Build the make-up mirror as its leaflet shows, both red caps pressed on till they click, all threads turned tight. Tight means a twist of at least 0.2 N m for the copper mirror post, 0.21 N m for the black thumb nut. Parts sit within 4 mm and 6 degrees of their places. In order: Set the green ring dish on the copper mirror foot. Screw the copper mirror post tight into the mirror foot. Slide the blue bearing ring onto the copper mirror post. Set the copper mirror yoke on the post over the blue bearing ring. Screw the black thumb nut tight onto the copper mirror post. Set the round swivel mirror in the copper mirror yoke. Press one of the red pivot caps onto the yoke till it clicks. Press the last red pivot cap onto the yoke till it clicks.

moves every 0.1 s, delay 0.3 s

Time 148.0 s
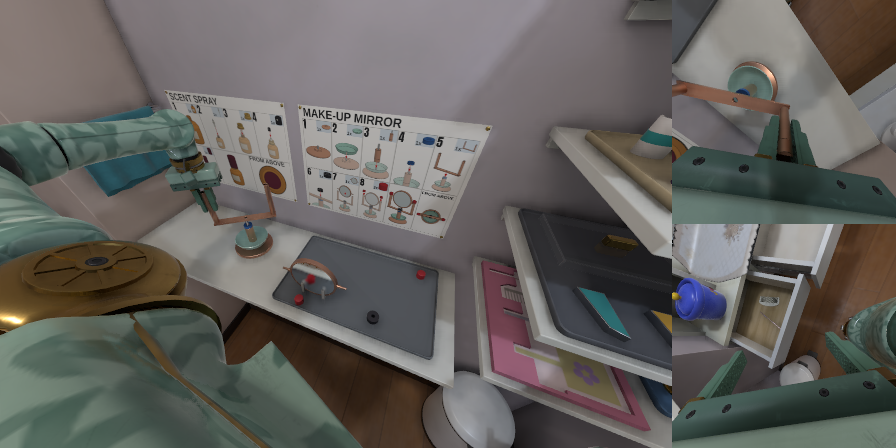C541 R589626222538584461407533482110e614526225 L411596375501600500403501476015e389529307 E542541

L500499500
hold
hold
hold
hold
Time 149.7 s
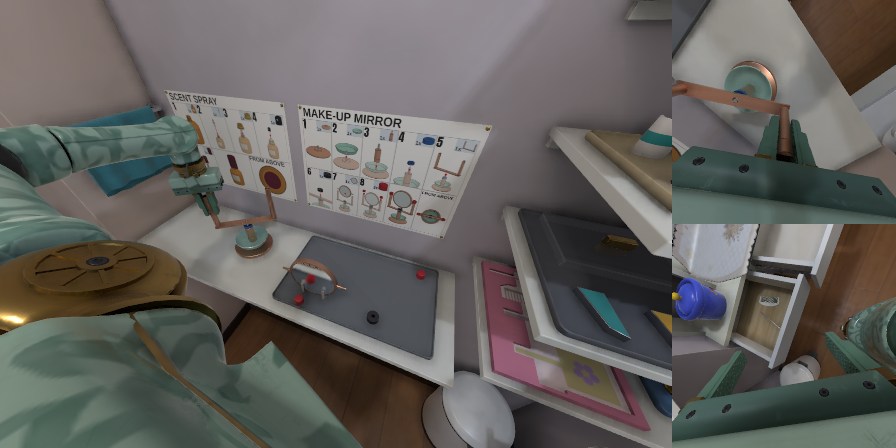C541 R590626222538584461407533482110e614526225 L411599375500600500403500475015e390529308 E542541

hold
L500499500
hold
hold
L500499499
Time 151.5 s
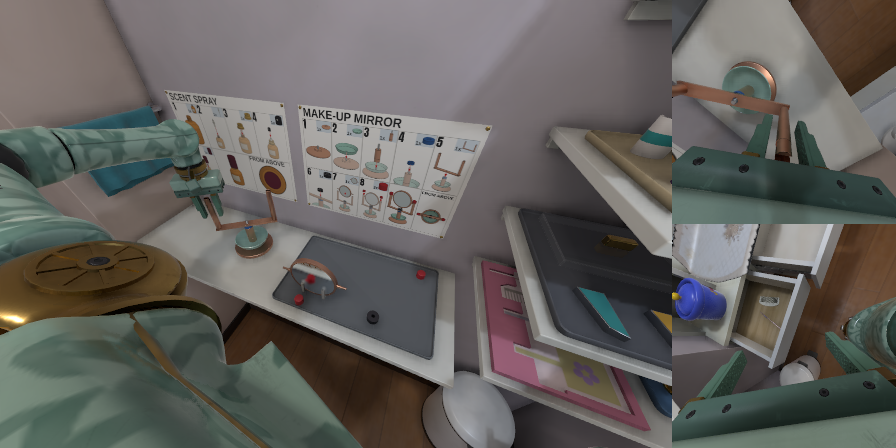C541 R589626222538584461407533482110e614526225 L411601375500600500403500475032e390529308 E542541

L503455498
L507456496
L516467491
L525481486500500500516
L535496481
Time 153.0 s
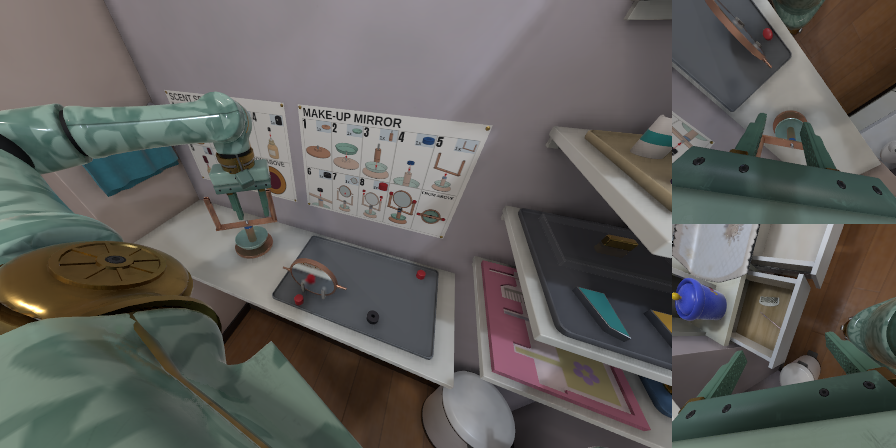C541 R589626222538584461407533482110e614526225 L453584353499600500403499475048e393526311 E542541

L545513475
L545513475e534537529
L545513475
L545512476
L545513476
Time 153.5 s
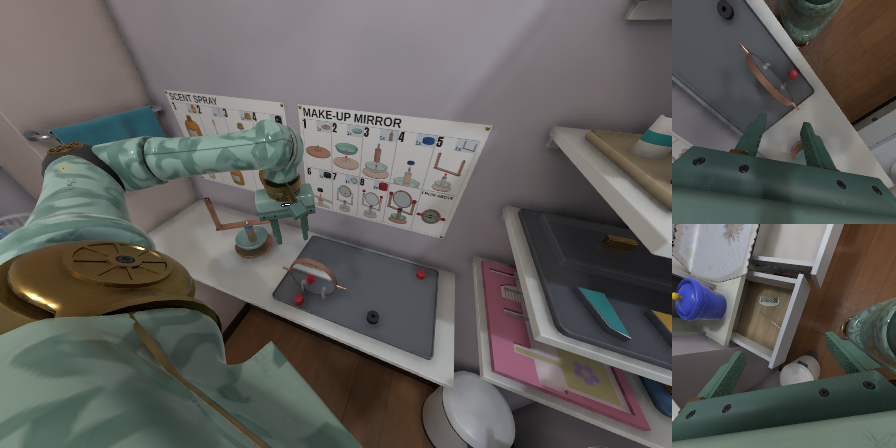C541 R589626222538584461407533482110e614526225 L477592339500600500403500476048e404540326 E542541

L545513475
L544513475
L544513475
L543515476
L538523479
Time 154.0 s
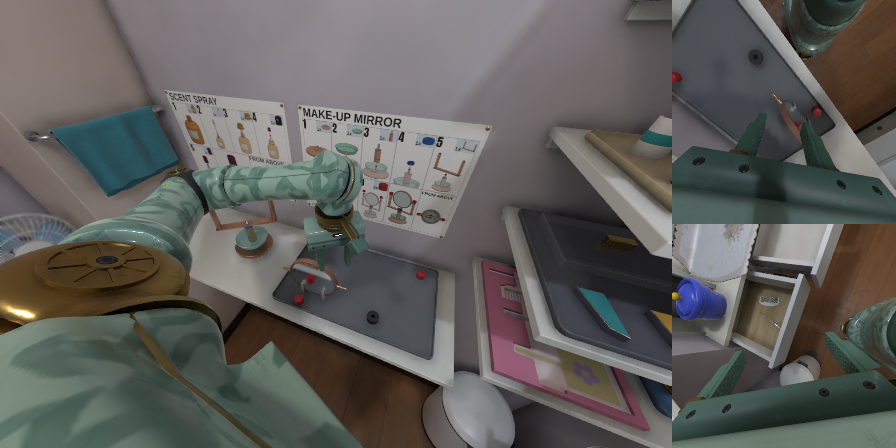C541 R589626222538584461407533482110e614526225 L502599327499600500403499476048e430557339 E542541

L530531483
L518537489e514533487
L507538495e501533485
L501530499e495525488
L499519500
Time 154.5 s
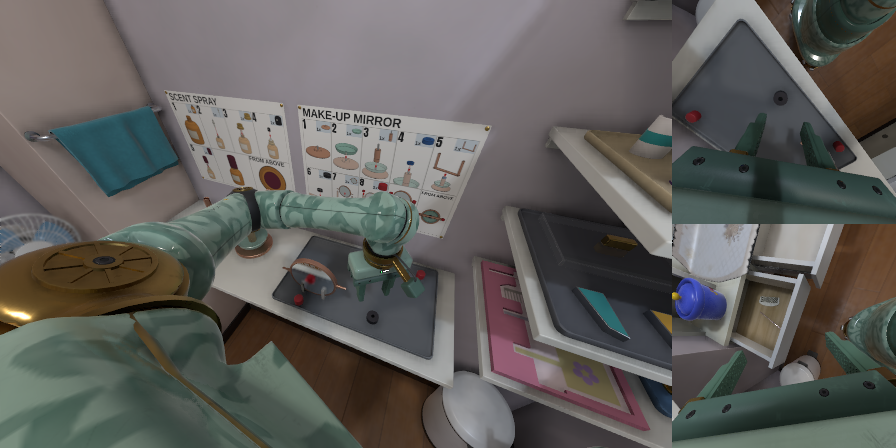C541 R589626222538584461407533482110e614526226 L522612316499600501403499476048e454568340 E542541

L499510500
L499505500
L499502500
hold
hold
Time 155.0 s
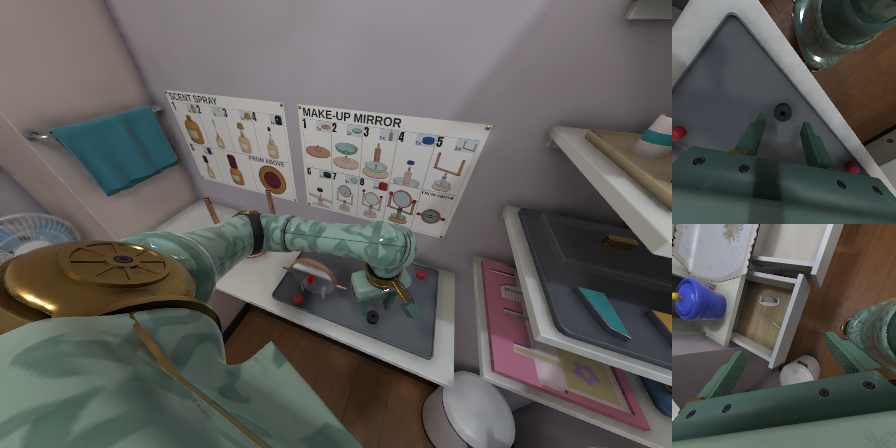C541 R589626222538584461407533482110e614526225 L523623315500600500403500476048e454579335 E542541

L500500500
hold
L500502500
L500507501499500500500
L501514501
L500521500
L500521500
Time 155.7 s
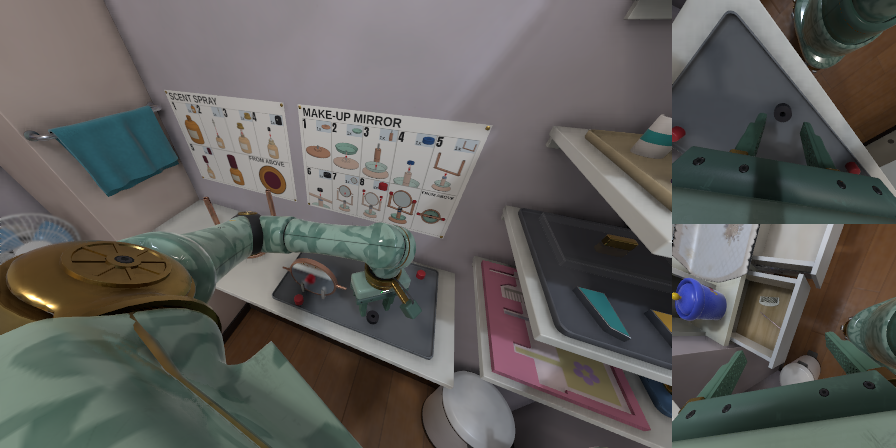C541 R589626222538584461407533482110e614526225 L523624315500600501403500476048e454580335 E542541

L500516500
L500509500
L500505499
hold
hold
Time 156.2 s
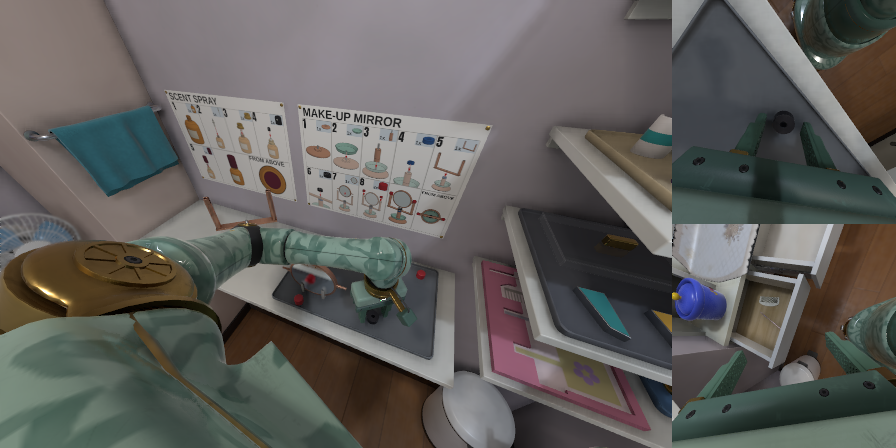C541 R589626221538584461407533482110e614526225 L523633316500600500403500476048e453585331 E542541

L499500500500500500472
hold
hold
hold
hold
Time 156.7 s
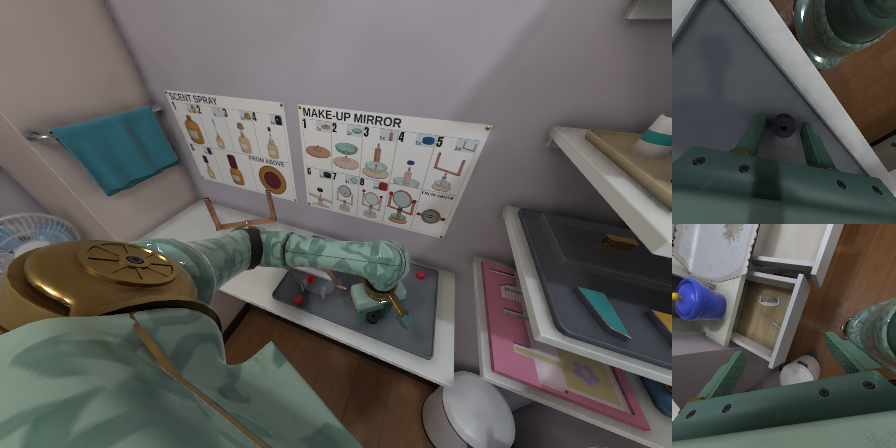C541 R589626222538584461407533482110e614526225 L523635316500600500403500476029e452586331 E542541

L500499500
L500499500500500500490
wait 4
L500492499
L500483499
L500470500
L500457500500500500500e506476515
L499449500e508469517
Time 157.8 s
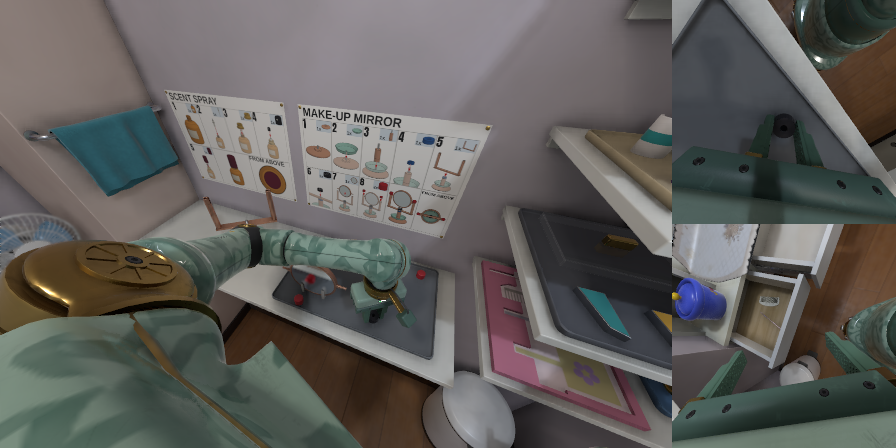C541 R589626221538584461407533482110e614526225 L523633316500600500403500476028e453585331 E542541

L498447500500499500500
L493452504500497500500
L486459510499493501500
L476473517499488501500
L467486523500484500500
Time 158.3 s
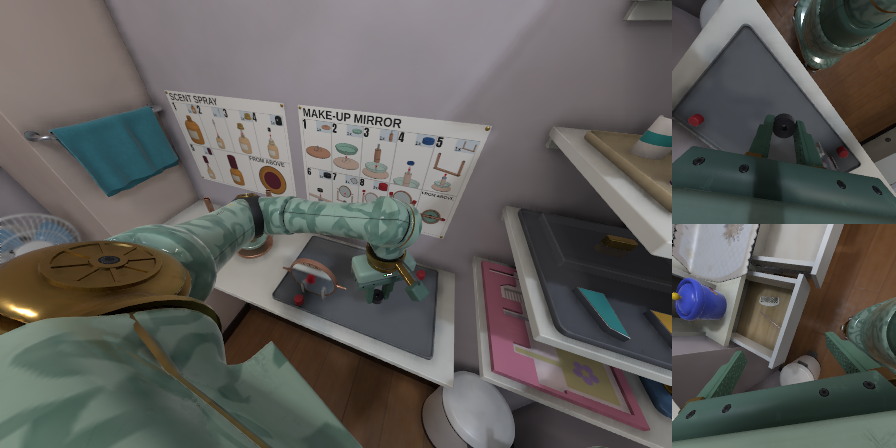C541 R589626222538584461407533482110e614526226 L522607317501600501404501474028e455567341 E542541

L463494526500482500500
L462498527500481500500e453491492
L462500527500481501500e455492489
L462500527500481501500
L462500527500482500500
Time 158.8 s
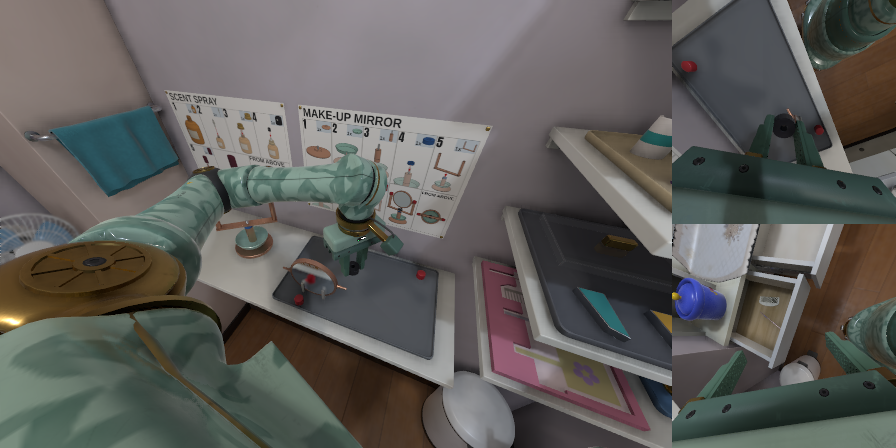C541 R590626222538584461407533482110e614526225 L507599327501600500413501450028e440558342 E542541

L462500527500482500500
L463499527500481500500
L463499527500481500500
L463499527500482500500
L462500527501482501500
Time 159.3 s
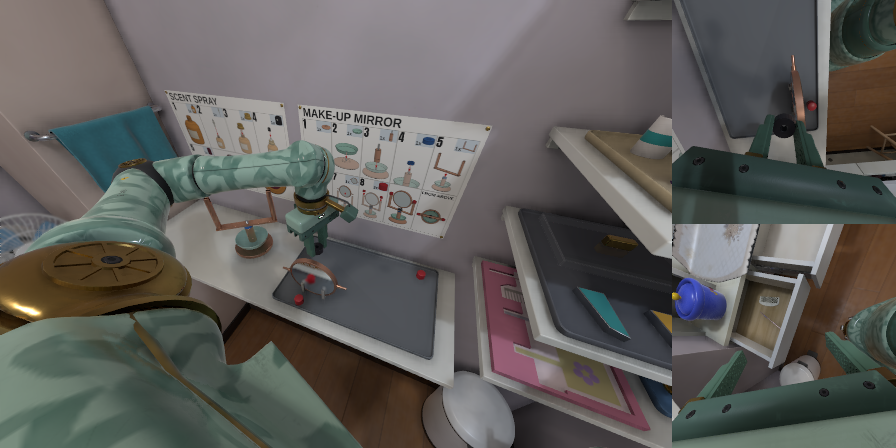C541 R590626222538584461407533482110e614526225 L487599341501600500436500423028e417550334 E542541

L462500527501481501500
L462499526500481500500
L463499526500481500500
L463500527500482500500
L463499527500482500500
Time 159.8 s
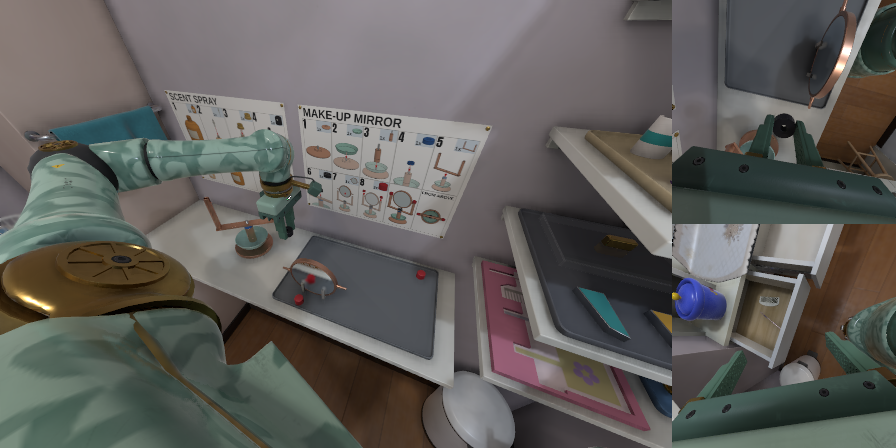C541 R589626222538584461407533482110e614526225 L466599356500600500467500406028e403539325 E542541

L462499527501481500500
L462500526501481501500
L464501525500482501500
L469505522500484500500
L476511517501488500500
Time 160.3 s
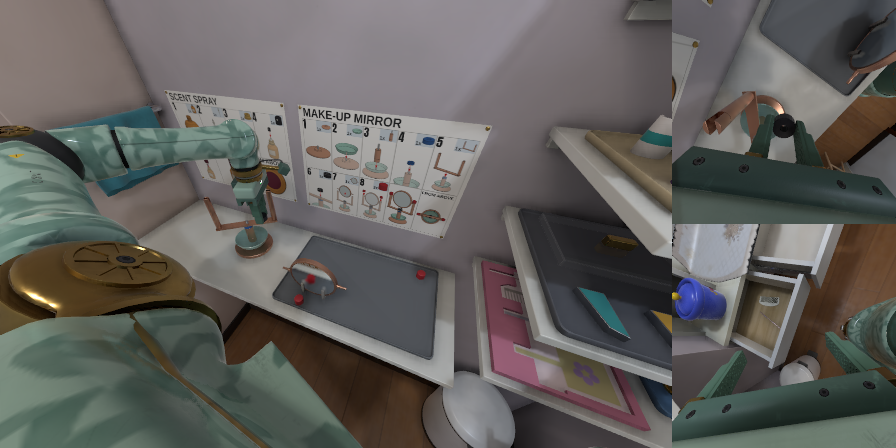C541 R590626222538584461407533482110e614526225 L444599372500600500505500400028e397532318 E542541

L486514510501493500500
L494515504
L498511501500499501500
L500506500
hold
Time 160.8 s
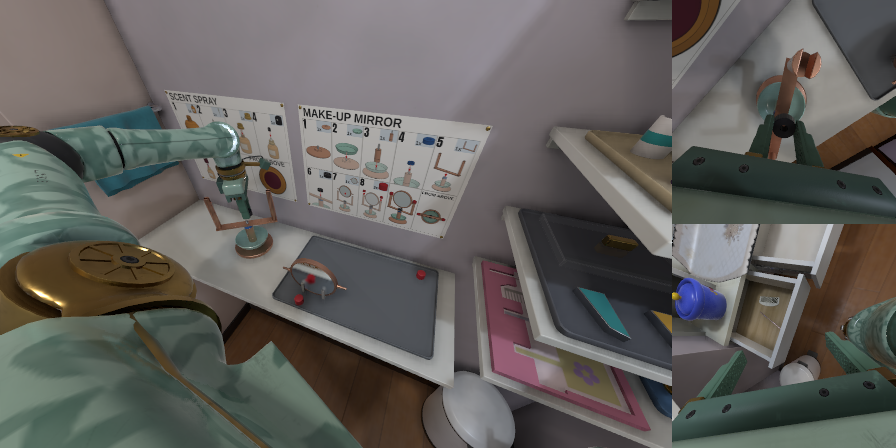C541 R590626222538584461407533482110e614526225 L433605380501600500524500403028e398533319 E542541

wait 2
L499500500
L497500500
L496501500
L495502500
L496503500
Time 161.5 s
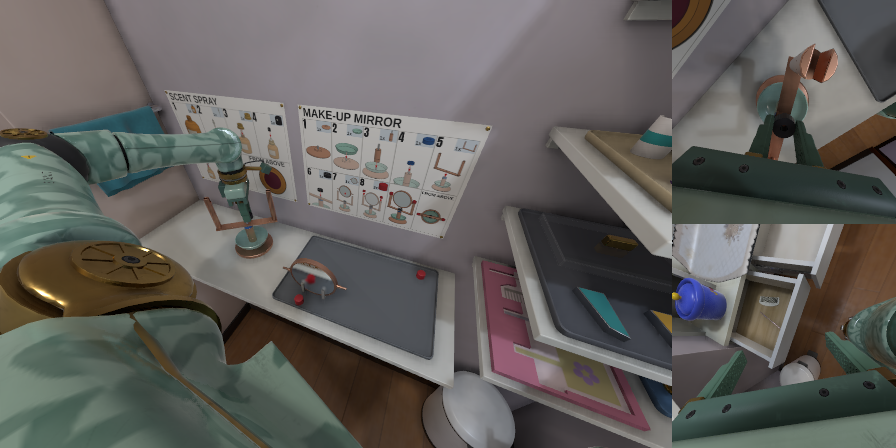C541 R589626222538584461407533482110e614526225 L433606380500600500525500403028e398533319 E542541

L498504500
L499505499
L500505499
L500505500
L500504500500500499500
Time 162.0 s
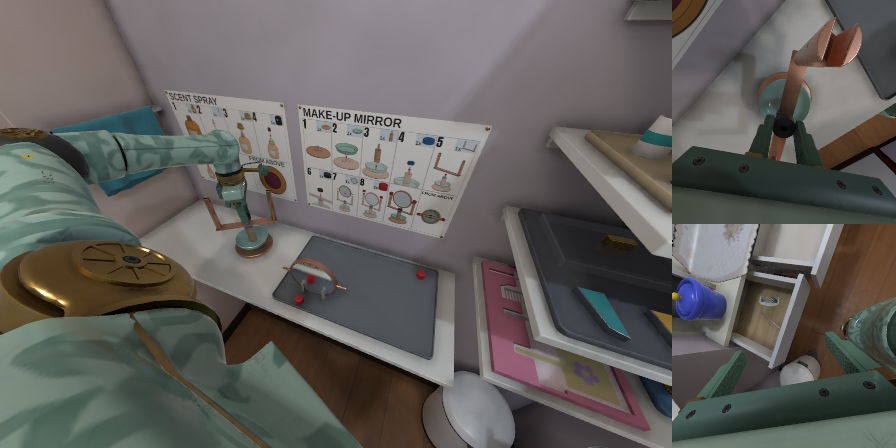C541 R589626222538584461407533482110e614526225 L431608380500600500525500403028e398533319 E542541

L500503500
hold
hold
hold
L501502500501513500506
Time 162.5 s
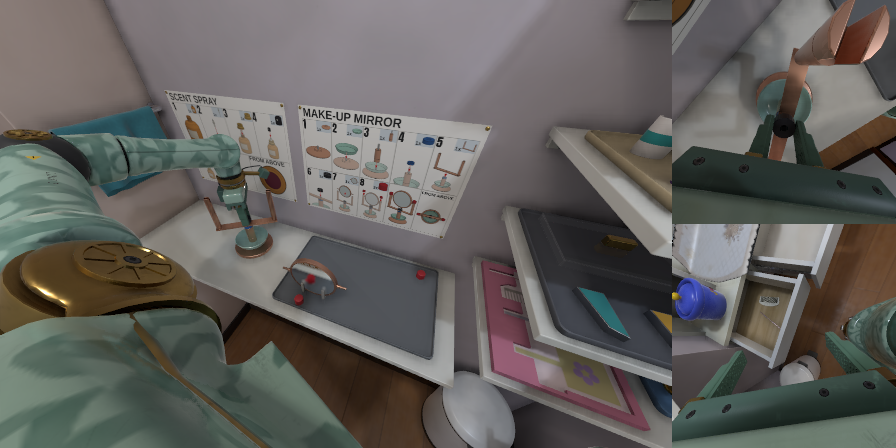C541 R589626222538584461407533482110e614526226 L431610380500600500524500403028e398534320 E542541

L500502500501535500500
L500501500501550500500
L500501500501555500500
L500501500501555500500
L501502500501556500500
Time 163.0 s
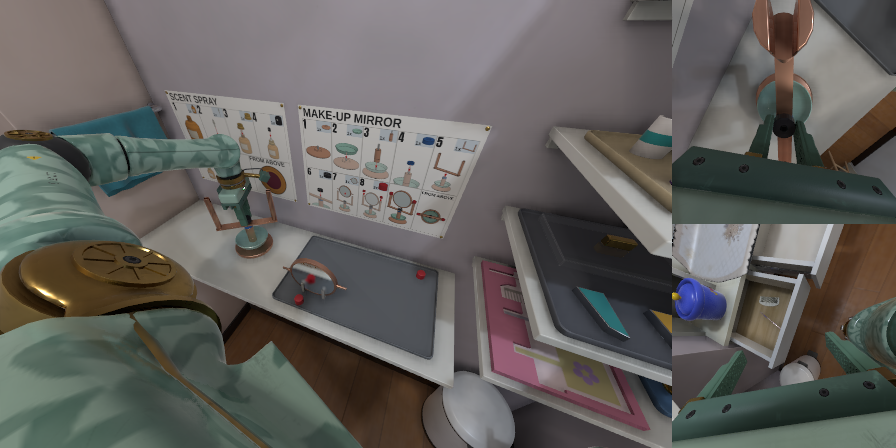C541 R589626222538584461407533482110e614526226 L431610380500600500481500402028e398534320 E542541

L501501500501556500500
L500501500501556500500
L500502500501556500500
L500502500501556500500
L501501500501555500500
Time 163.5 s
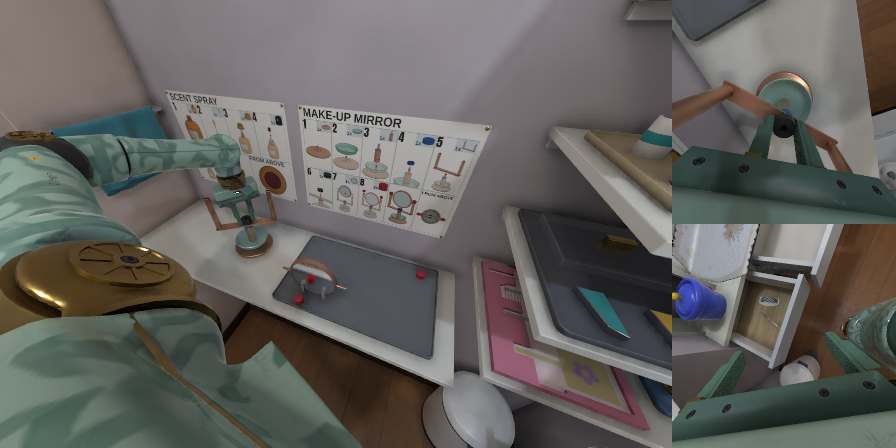C541 R589626222538584461407533482110e614526226 L431610380500600499410500456028e398534320 E542541

L501502500501555500500
L501502500501544500500
L500502500501522500500
hold
hold
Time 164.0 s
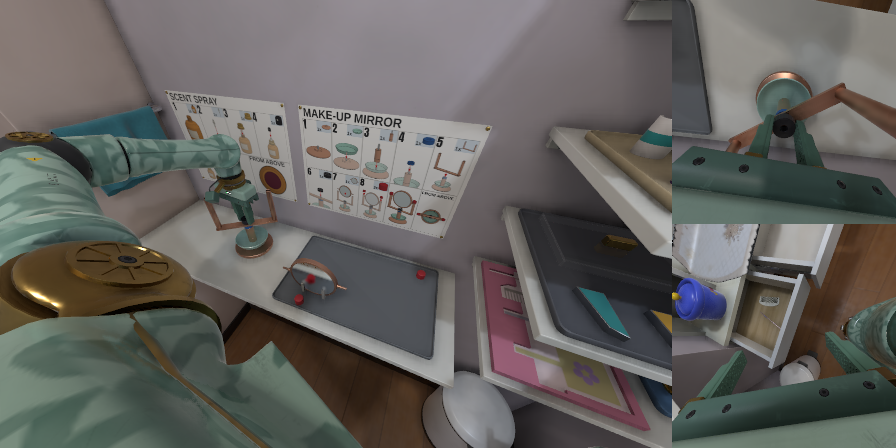C541 R590626222538584461407533482110e614526226 L431610381500600500415500553028e398534320 E542541

L500501500500478500512
L500500500500456500500
L500500500501448500500
L501498499501448500500
L500498499500448500500
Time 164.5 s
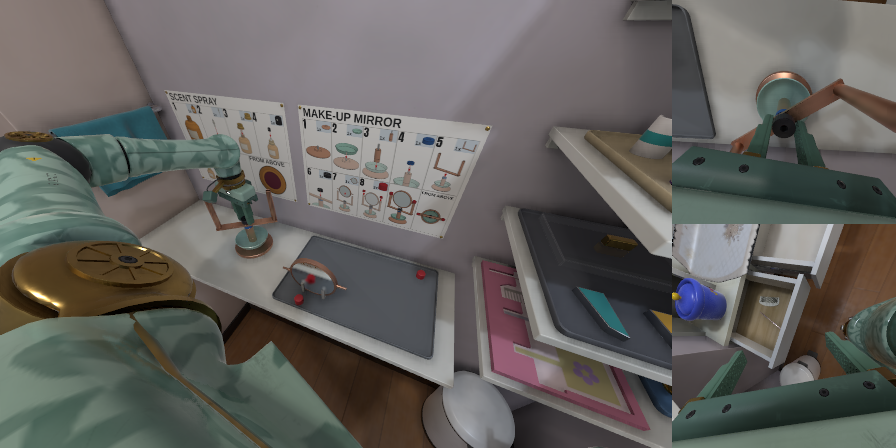C541 R589626222538584461407533482110e614526226 L431610380500600500410500544040e398534320 E542541

L500499500500448499500
L500499500500448499500
L500499500500448500500
L500499499499447500500
L500499499500448499500
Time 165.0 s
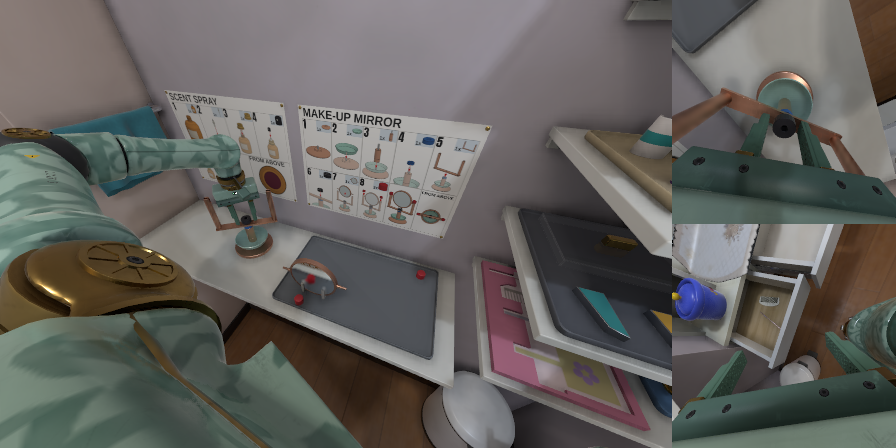C541 R589626222538584461407533482110e614526225 L431610380500600501414500450040e398533320 E542541

L500499500500448499500
L500500500500448499500e500503501
L500500500500448500500
L500499500500448500500
L500500499499448499500
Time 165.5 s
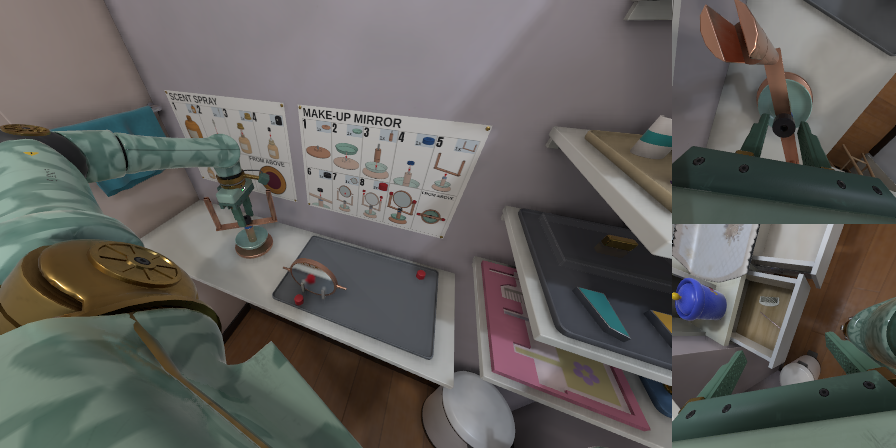C541 R590626222538584461407533482110e614526225 L431610380500600501504501400040e398533320 E542541

L500499499500448499500
L499500499500448499500
L499500500500448499500
L500499500500448499500
L500499500500448500500
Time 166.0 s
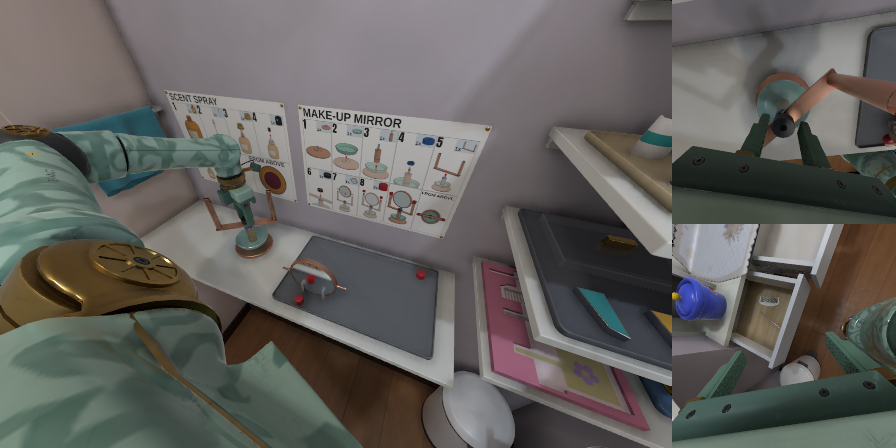C541 R590626222538584461407533482110e614526225 L431610380500600501585500448040e398532320 E542541

L500499500500448500500
L500500499500448499500
L500500499500447499500
L500500499500448499500
L500500500500448499500
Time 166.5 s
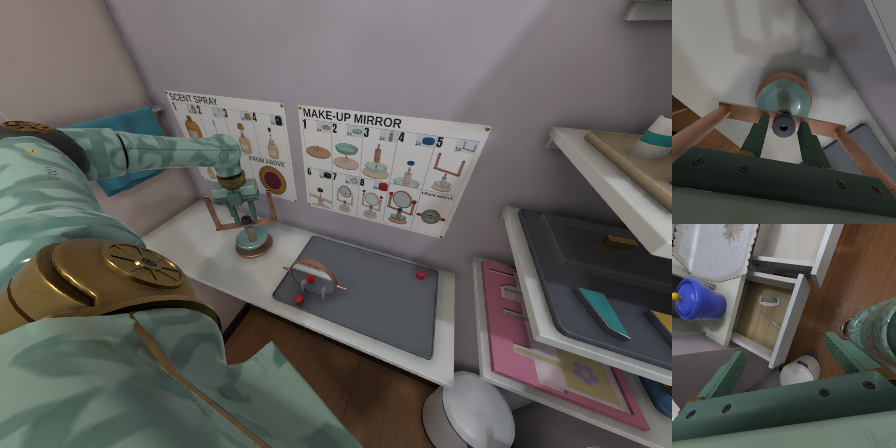C541 R590626222538584461407533482110e614526225 L431610380499600501595500532040e399531320 E542541

L500499500500448499500e499502499
L500499500500448499500
L500500500500451499500
L500500499500469500500
hold
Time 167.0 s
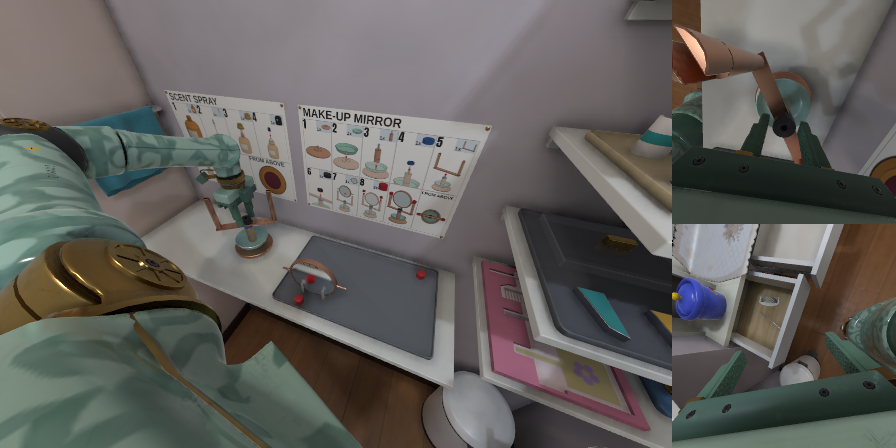C541 R589626221538584461407533482110e614526225 L431610380500600501525499597040e399530320 E542541

L500499500500499500500
hold
L500499500500500500485
hold
hold
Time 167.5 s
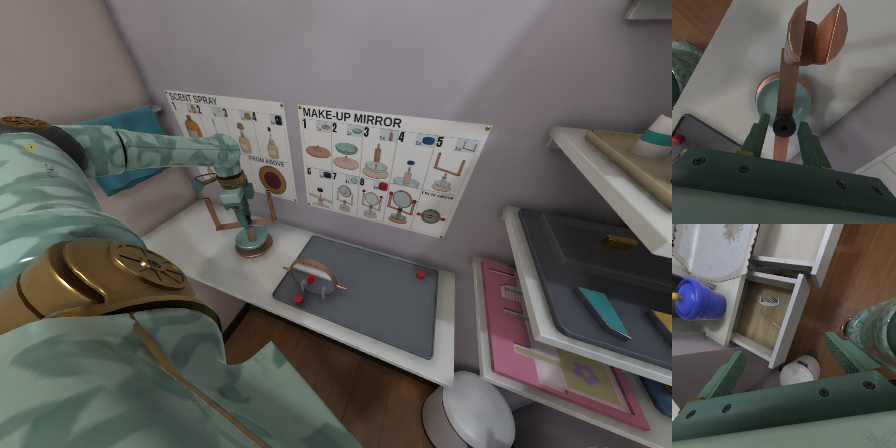C541 R589626222538584461407533482110e614526225 L431610380500600500488500599040e399530320 E542541

hold
L500499500500504500500
L500500500500522500495
L500500500500542500500
L500500500500551500500
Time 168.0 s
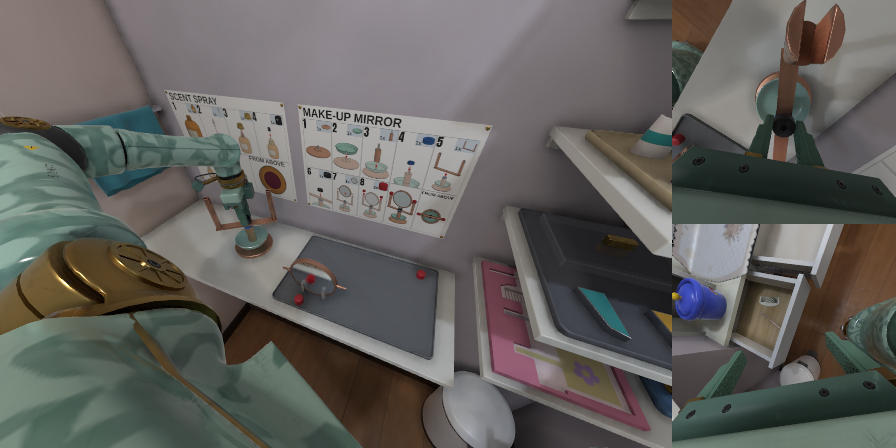C541 R589626221538584461407533482110e614526225 L431610380500600500490500600029e399530320 E542541

L500501500500552500500
L500501500500552501500
L500501500500552501500
L500501500500552500500
L500501500500552500500
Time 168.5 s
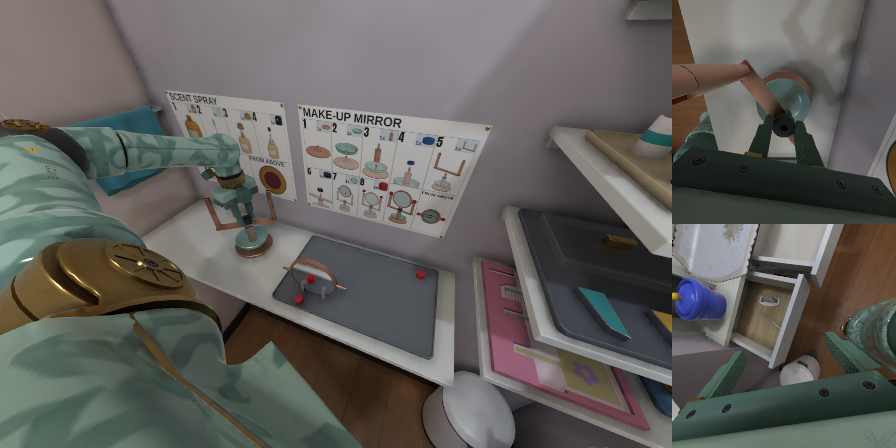C541 R589626222538584461407533482110e614526226 L431610381500600500564500577029e399531320 E542541

L500501500500552501500
L500501500500553501500
L500501500501553500500
L500501500501552500500
L500501500500552501500
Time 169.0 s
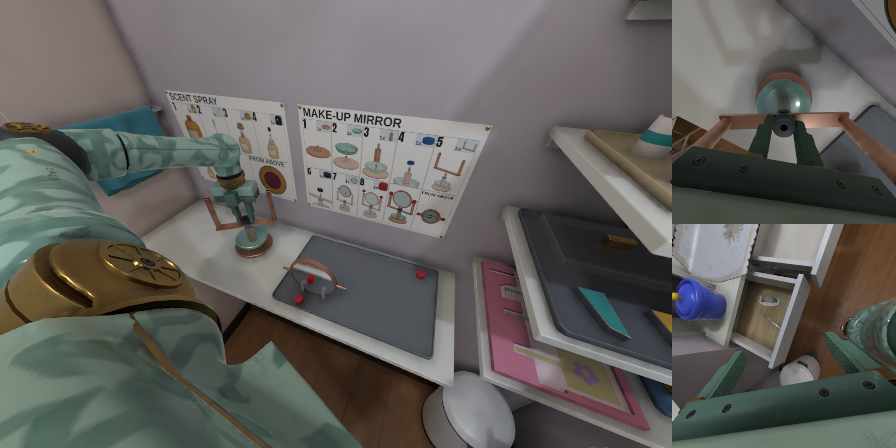C541 R589626222538584461407533482110e614526226 L431610380500600500599500490029e399532320 E542541

L500501500500552501500
L500501500501552500500
L500501500501552500500
L500501500501552501500
L500501500501552501500
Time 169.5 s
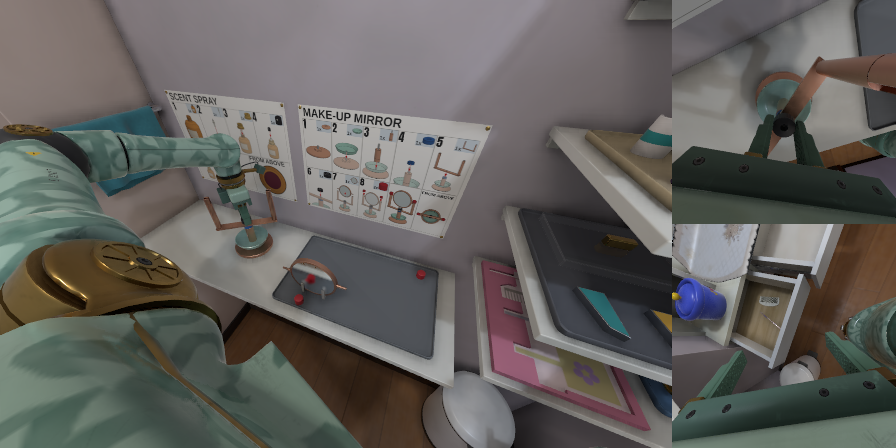C541 R589626222538584461407533482110e614526225 L431610380500600499547499411029e399532320 E542541

L500501500501552500500
L500501500501552500500
L500501500501552500500
L500501500501553500500
L500501500501552500500
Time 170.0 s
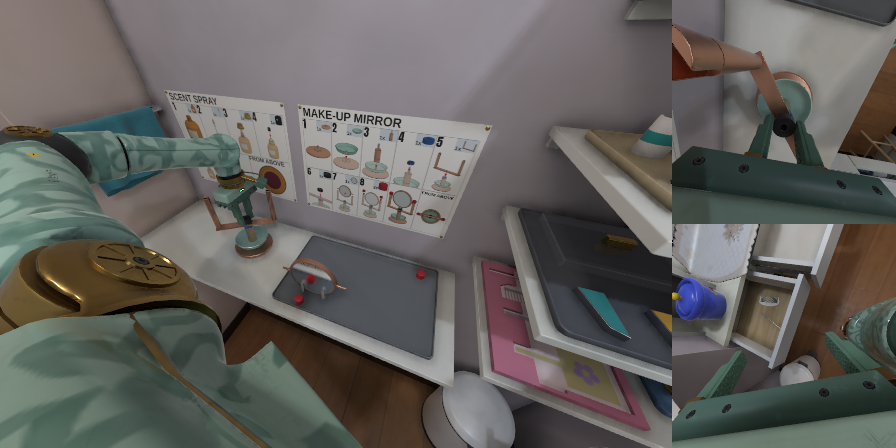C541 R589626222538584461407533482110e614526225 L431610380500600499453500412029e398533320 E542541

L500501500501552500500
L500501500501552500500
L500501500501553500500
L500501500500553500500
L500501500500548500500e499505500
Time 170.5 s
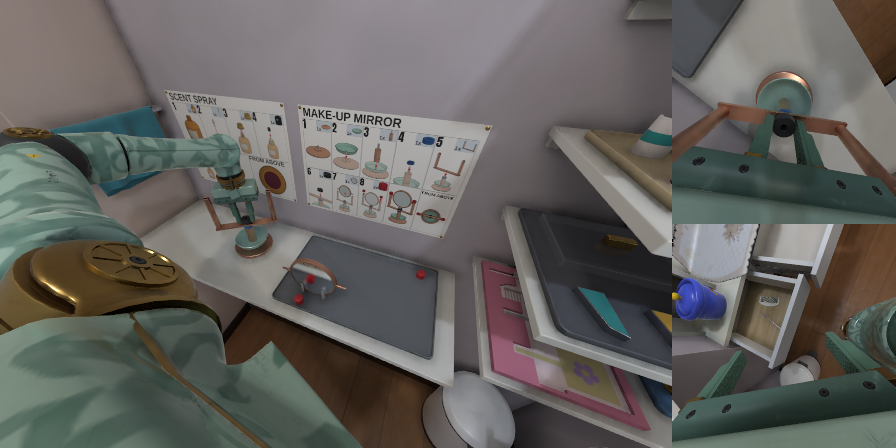C541 R589626222538584461407533482110e614526226 L431610380500600500400500490029e398533320 E542541

L500501500500530500500
L500501500500508500511
L500501500500480500500
L500500500500458500500
L500499500500449500500
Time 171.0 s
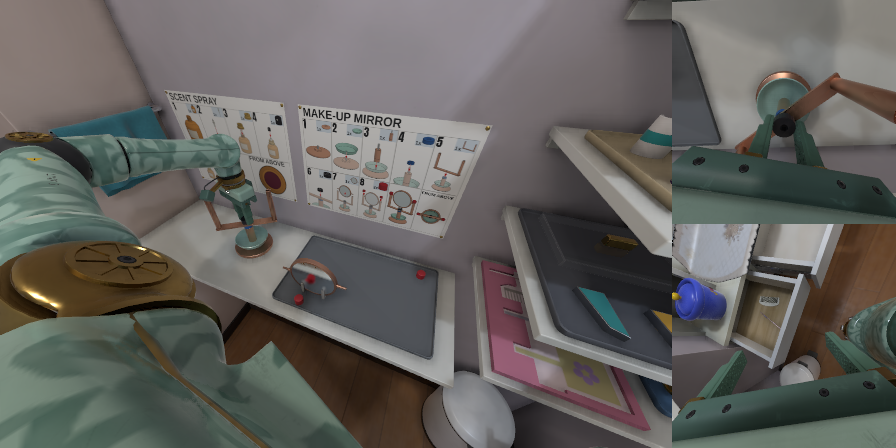C541 R589626222538584461407533482110e614526226 L431610380500600499421501561029e398534320 E542541

L500499499500448500500
L500499499500448500500
L500499500500448500500
L499499500500448500500
L499499500500448500500
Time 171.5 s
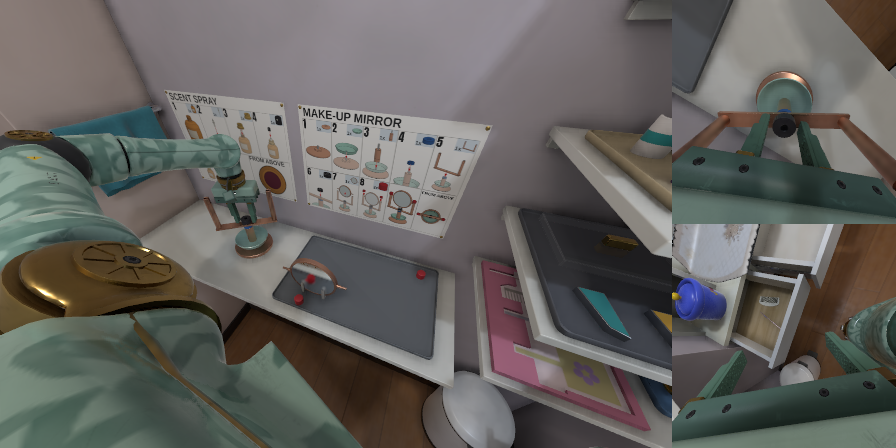C541 R589626222538584461407533482110e614526225 L431610380500600500401500486040e398534320 E542541

L500499499500447499500
L500499499500448499500
L500499500500448500500
L500500500499448500500
L500500500499447500500
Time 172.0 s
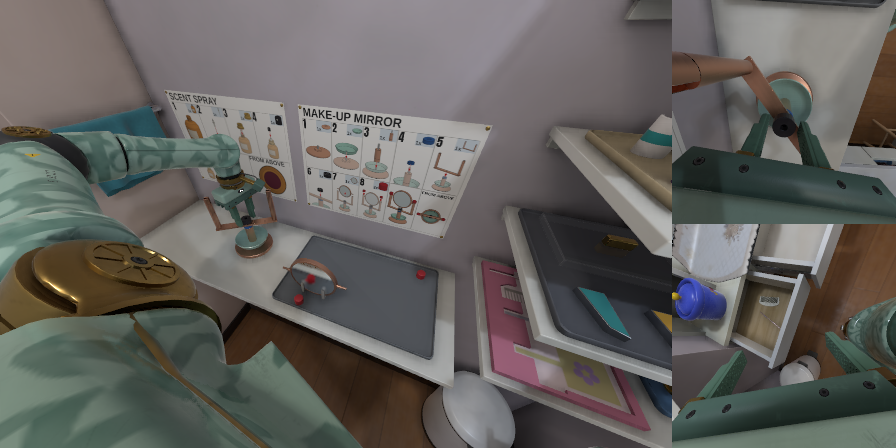C541 R589626222538584461407533482110e614526225 L431610380500600500456500410040e398533320 E542541

L500499500500448500500e499502499
L500499499500448500500
L500500499500448499500
L499500500500448499500
L500499500500448500500
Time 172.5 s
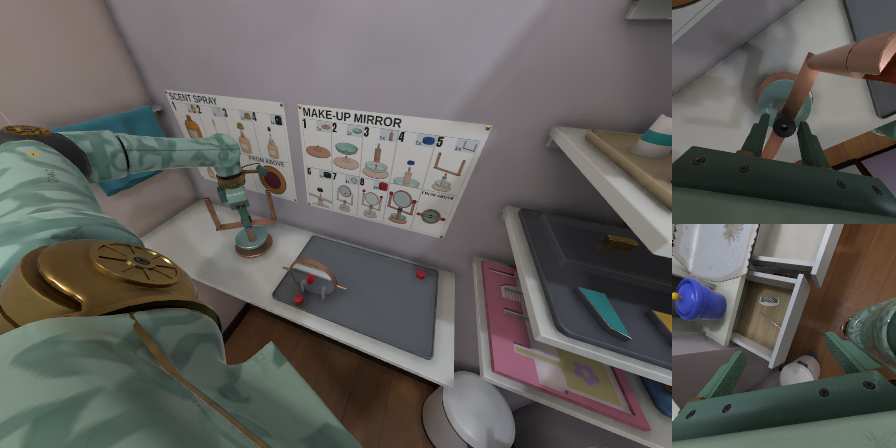C541 R589626221538584461407533482110e614526225 L431610380500600500551500414040e398532320 E542541

L500499500499448500500
L500500499499448499500
L500500499500448499500
L500499500500448500500
L500500500500448500500
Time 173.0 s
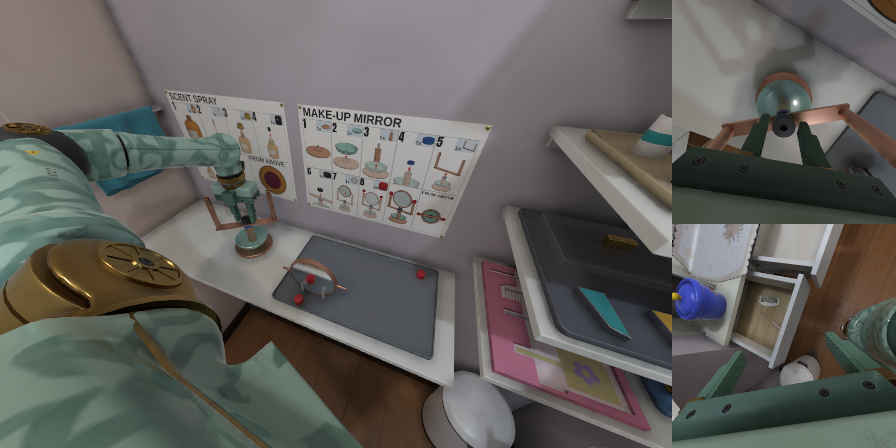C541 R589626221538584461407533482110e614526225 L431610381500600500600500494040e399532320 E542541

L500500500500448499500
L500500499500448499500
L500499499500448500500e499501499
L500499500500448500500
L500499500500452499500
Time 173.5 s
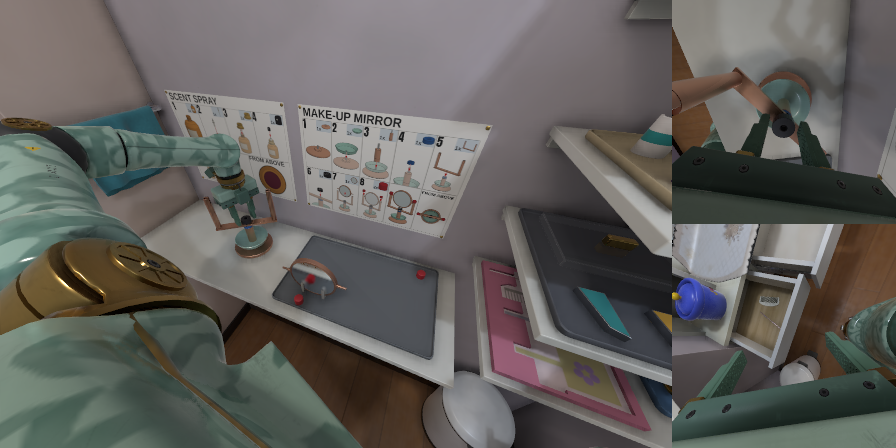C541 R589626221538584461407533482110e614526225 L431610380500600500552500585040e399530320 E542541

L500500499500469500500
hold
hold
hold
L500500500500500500485
